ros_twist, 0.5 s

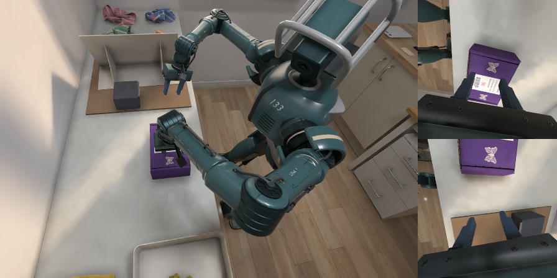R 441 -217 162, 26 9 -96, 92 28 28, 50. L 443 93 166, 0 -20 -98, 100 5 -1, 50. Base. Camera 432 497 815, -15 -57 -81, -99 12 10

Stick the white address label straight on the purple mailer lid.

right_twist: {linear: {x: 0.000, y: 0.000, z: 0.000}, angular: {x: 0.00, y: 0.00, z: 0.00}}
right_gripper: {position: 0.050}
left_twist: {linear: {x: -0.009, y: 0.016, z: 0.004}, angular: {x: -0.01, y: 0.00, z: 0.00}}
left_gripper: {position: 0.050}
cmd_vel: {linear: {x: 0.000, y: 0.000}, angular: {z: 0.000}}
